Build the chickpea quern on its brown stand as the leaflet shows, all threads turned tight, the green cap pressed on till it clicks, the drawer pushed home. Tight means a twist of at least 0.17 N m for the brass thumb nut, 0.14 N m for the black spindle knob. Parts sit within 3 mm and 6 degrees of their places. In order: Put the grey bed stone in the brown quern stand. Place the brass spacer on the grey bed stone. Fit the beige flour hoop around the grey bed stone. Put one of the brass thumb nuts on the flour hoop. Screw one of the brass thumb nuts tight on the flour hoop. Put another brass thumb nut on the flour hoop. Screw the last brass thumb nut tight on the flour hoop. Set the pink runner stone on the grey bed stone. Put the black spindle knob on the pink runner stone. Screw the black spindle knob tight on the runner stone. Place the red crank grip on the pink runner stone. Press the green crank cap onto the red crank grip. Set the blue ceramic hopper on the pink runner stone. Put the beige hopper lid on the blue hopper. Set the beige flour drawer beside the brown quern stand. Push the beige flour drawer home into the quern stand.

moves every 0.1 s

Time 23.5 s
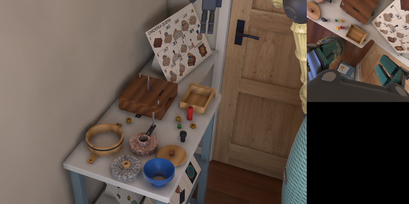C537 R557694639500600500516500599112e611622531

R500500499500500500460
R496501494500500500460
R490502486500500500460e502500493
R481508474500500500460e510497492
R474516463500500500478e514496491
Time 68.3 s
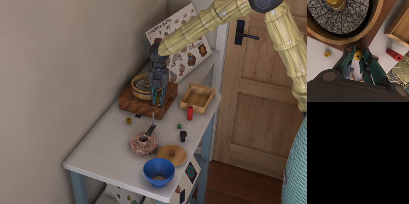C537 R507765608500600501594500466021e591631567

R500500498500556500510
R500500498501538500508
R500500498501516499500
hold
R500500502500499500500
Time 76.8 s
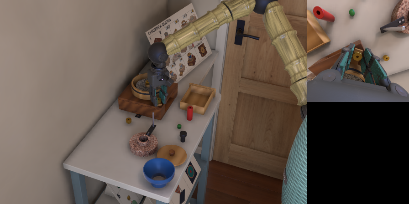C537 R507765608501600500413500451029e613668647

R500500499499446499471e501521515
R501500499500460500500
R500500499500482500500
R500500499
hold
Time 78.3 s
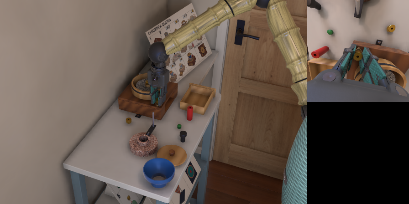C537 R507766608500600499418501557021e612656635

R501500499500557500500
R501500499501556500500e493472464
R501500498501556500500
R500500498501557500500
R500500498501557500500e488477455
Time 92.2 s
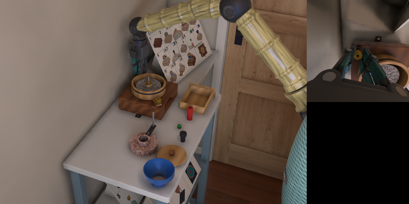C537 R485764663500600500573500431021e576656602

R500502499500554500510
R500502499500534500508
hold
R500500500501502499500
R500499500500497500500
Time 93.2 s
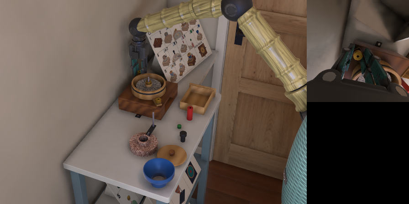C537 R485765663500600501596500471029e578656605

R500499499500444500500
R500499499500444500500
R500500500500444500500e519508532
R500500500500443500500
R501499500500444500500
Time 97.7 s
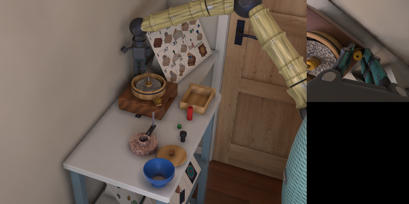C537 R485765663499600500507500600029e594665632

R500500499500467500500e507510515
R500499499500489500500
hold
hold
hold
R500499499500524500500
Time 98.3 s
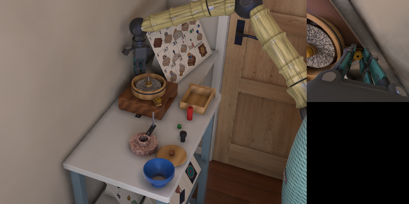C537 R485765663500600500477500597021e596668636

R500499499500547500500
R500499499501556500500e488486477
R500500499501557500500
R500499500500557500500
R500499499500556500500
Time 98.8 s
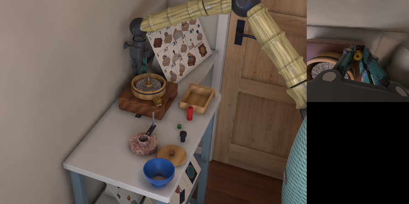C537 R485765663499600500568501573021e590661624

R500499499501556499500
R500499499501556499500e482492471
R500500499501556500500
R500500499501556500500
R500500499500557499500
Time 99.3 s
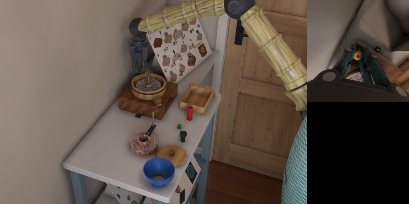C537 R485765663500600500597500476021e581656609

R500499499500556499500
R500500499501556499500e481500471
R500499499501552499510
R500499499500533499508
hold
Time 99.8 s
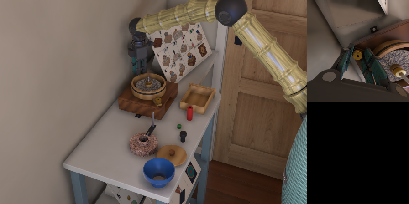C537 R485765663501600500540499408031e571657596

R501500500501501500500
R501500500501496500500
R500499499500476500500
R500499499500455500500
R501500501500446500500
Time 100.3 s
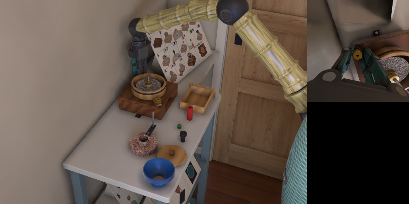C537 R485765663500600500568500427029e574656600

R501500501500444500500
R500499499500444500500e521503532
R500499499500444500500
R500499500500444500500
R500500500500444500500
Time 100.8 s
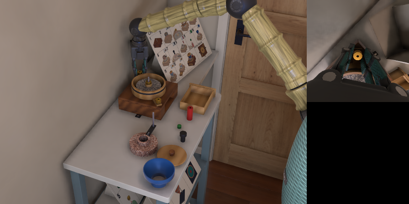C537 R485765663500600501597500523029e585658615

R500500499500444500500
R500499499500444500500e517512530
R500499499500444500500
R500500500500444500500
R500500499500444499500
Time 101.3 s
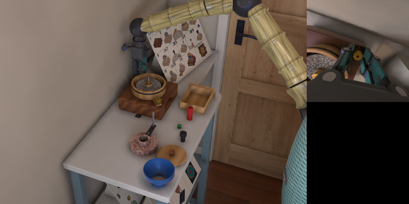C537 R485765663499600501537500593029e593664630

R500499499500447499470e511516523
R500499500500467500500
hold
R500500500500499500500
R500500500500504500500
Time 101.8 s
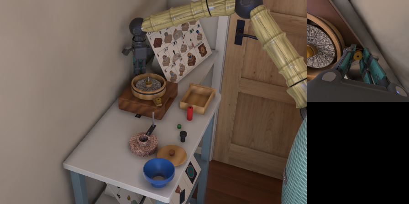C537 R485765663499600500477500597022e596668636

R500500500500524500500
R500500500500546500500
R500500499500556500500
R501500499500557500500e487486476
R501500500500557500500
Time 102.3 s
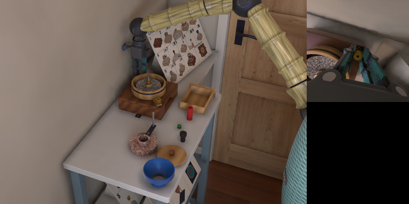C537 R485765663499600500551501586021e592662627

R501500499500557499500
R500500499500557499500
R500500499501556499500e482491472
R501500499501556499500
R501500499500556500500
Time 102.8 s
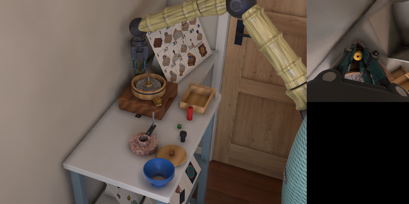C537 R485765663500600500600500508021e583657613

R500500499500557499500
R500500499501556499500
R500500498501556499500e480501469
R500500499501552499510
R500500499500533500508
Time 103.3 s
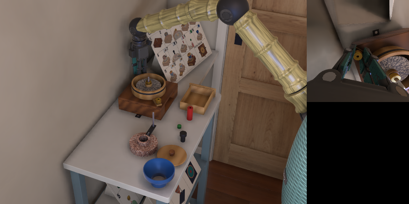C537 R485765663500600500556500417022e572657597

R499499499501512500500
R501499500
R501500500500496500500
R500500499500476500500
R500499499500455500500
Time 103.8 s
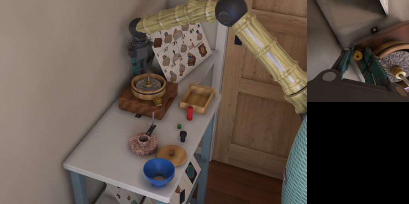C537 R485765663500600500545500411030e573656597

R501499500500445500500
R501500500500444500500e520501532
R500500500500444500500
R500499500500444500500
R500499499500444500500
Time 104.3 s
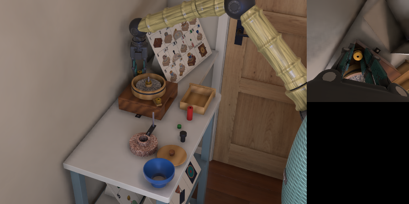C537 R485765663500600501600500502030e583657612

R500499499500444500500e518509531
R500499500500444500500
R500499500500444500500
R500500499500444500500
R500500499500444500500e514515527
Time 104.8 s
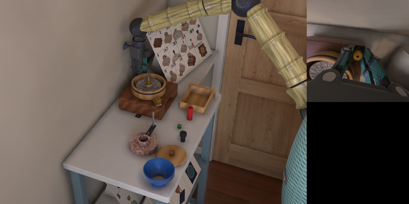C537 R485765663499600500547500588030e592662627

R500499499500444500500
R500499500500448500470
R500500499500467500500
R500500499500488500500
hold
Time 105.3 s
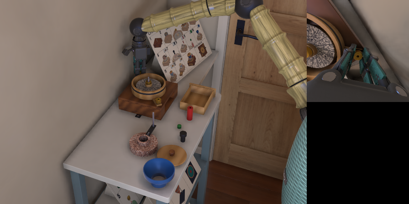C537 R485765663499600500477500597021e596668636

hold
hold
R500499499500524500500e496495493
R500500499500548500500
R500500499500557500500
R500499499500557500500
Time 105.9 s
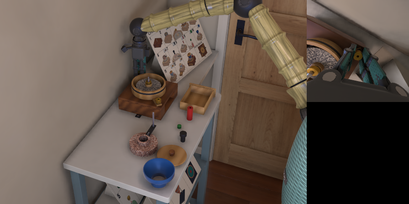C537 R485765663499600500532500595021e593664630

R500499499500556500500e486487475
R500500499500556500500
R500500500500556500500
R500500499500557499500e482492472
R500500499500556499500
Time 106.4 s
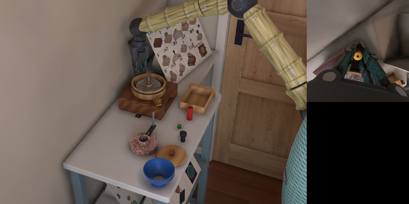C537 R485765663499600500598501518021e585658616

R500499499500556499500
R500499499501556499500
R500500499501556499500e480499470
R500500499501556499500
R500500499500552499510
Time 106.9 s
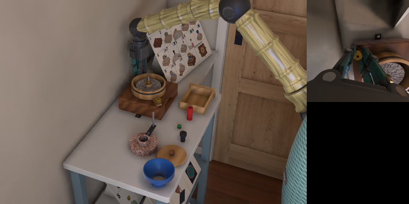C537 R485765663500600500564500423021e575656600

R500499499500533499508
hold
hold
R501500500501496500500
R500500499501477500500
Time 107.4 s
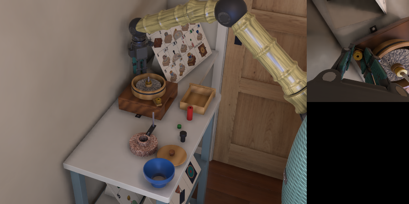C537 R485765663501600500541500409029e571657595

R500499499500455500500
R501499501500445500500e521499531
R501500501500444500500
R500500499500444500500
R499499498500444500500
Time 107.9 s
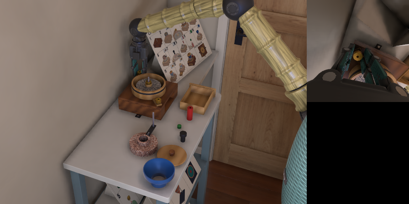C537 R485766663500600501598500481029e581657609

R500499499500444500500e518507532
R501500500500444500500
R501500501500444500500
R500499499500444499500
R499498499500444499500e515514528
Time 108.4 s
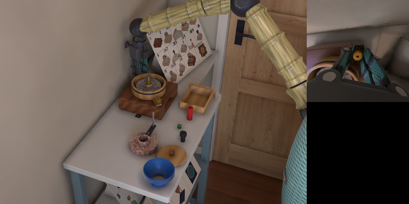C537 R485765663500600501564500577029e590661625

R500499499499444500500
R501500500499444500500
R500500500500448500471
R499500498500467500500
R500500498
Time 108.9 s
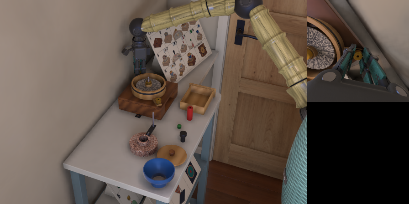C537 R485765663500600500478500598021e596668636

hold
R500500500500504500500
R500500499500524500500e497495493
R500500499500545500500
R500500499500555500500
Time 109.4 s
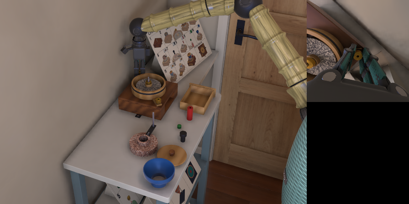C537 R485765663499600500501500600021e594666633

R500500499500556500500
R500500499501556500500e486487475
R500500499501556500500
R500500499500556500500
R500500499500556499500
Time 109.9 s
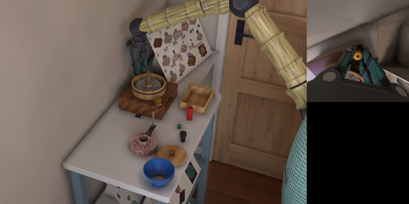C537 R485765663499600500592501539021e587659619

R500500499500556499500
R500500499501556499500e481495471
R500500499501557499500
R500500499500557499500
R500500499500556499500
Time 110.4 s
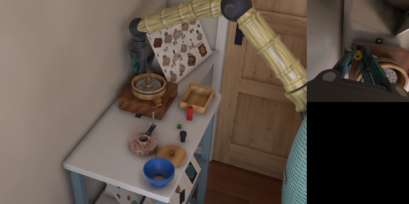C537 R485766663500600500578500438021e577656603

R500500499501552499510
R500500499501532499508
R500499499500511499500
R501499500500502500500
R501500501500496500500
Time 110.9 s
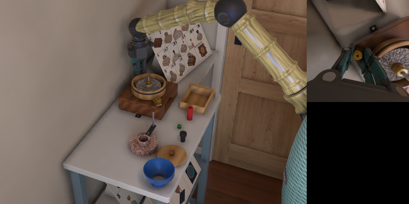C537 R485766663500600500539500408029e571657595

R500499499500476500500e510499514
R500499499500455500500
R501499501500445500500
R500500500500444500500e520500531
R499500499500444500500
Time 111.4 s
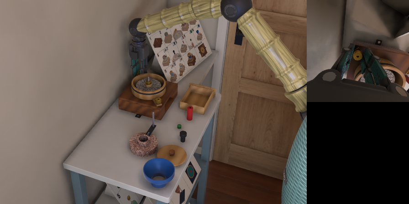C537 R485766663501600500592500461029e579656607

R500499500500444500500
R501499500500444500500
R500500499500444500500e519508530
R500500499500444500500
R500499500499444500500
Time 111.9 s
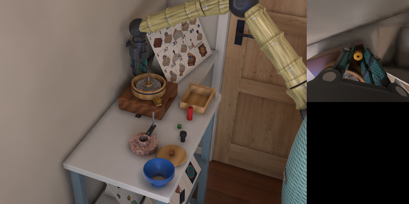C537 R485766663500600501579500561029e589660622

R500499499499444500500
R500499499500444500500e515515527
R501500499500444500500
R500500500500448500471
R500500499500467500500
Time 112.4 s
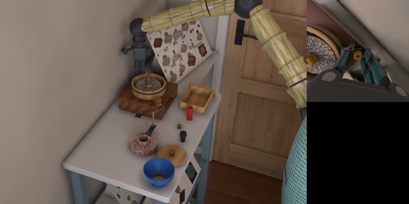C537 R485766663500600500497500600029e596668636

hold
hold
hold
R500499500500500500500
hold
hold
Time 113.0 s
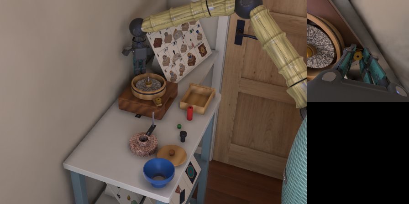C537 R485766663499600500477500597021e596668637

R500499500500524500500
R500499499500547500500e492488483
R500499499500556500500
R500499499500557500500
R500499499501557500500
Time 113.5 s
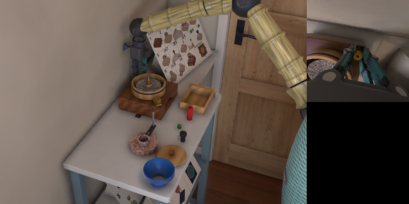C537 R485766663499600500560501580021e592663628

R500499499501556500500e485487473
R500499499500556500500
R500499499500556500500
R500499499501556499500
R500499499501556499500e481495470
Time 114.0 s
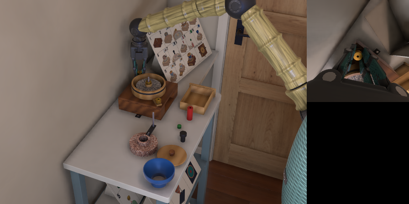C537 R485766663500600500599500487021e583657613

R500499499500556499500
R500499499500556500500
R500499499501556499500
R500499499501553499510
R500499499501533500508e489502484
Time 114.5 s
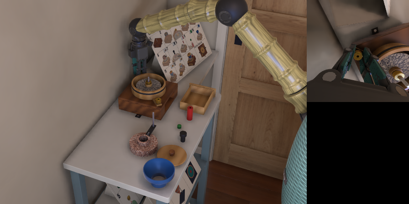C537 R485766663500600500543500410029e572657597

R500499499500512500500
hold
R500500500500496500500
R500500499501478500500
R501499499501459500500
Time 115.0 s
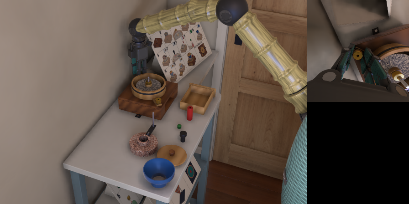C537 R485766663500600501558500419029e573657598

R501499500500450500500
R500500501500448499500
R500500500500448500500e518502530
R500499499500448500500
R501499500500448500500
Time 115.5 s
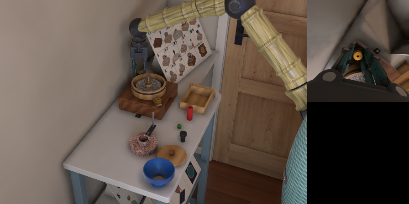C537 R485765663500600501600500503029e582657612

R500500499500451500470
R500500499500470500500e511505519
R500499499500490500500
hold
R500499499500503500500
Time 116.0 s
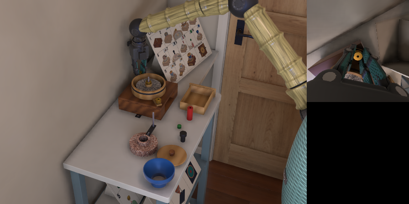C537 R485766663500600501592500539021e587659619

R500499499500519500500
R500499499500537500500
R500499499500546500500
R500499499500545500500
R500499499501529500500
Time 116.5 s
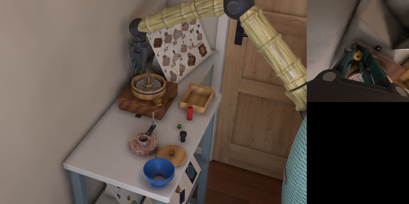C537 R485766663500600500597500476021e581657610

hold
hold
R500499499500502500500
R500499499500506500500
R500499499500524500500e493500490
